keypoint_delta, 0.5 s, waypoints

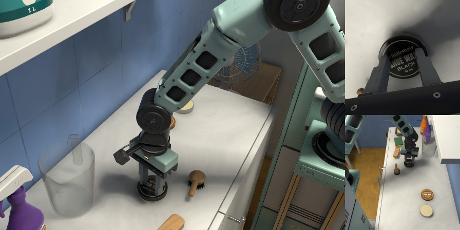R -10 692 608, -2 100 -2, -76 0 65, 40. Camera 725, 4 61 79, 100 -6 0

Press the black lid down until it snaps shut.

R505475543530500473469500525
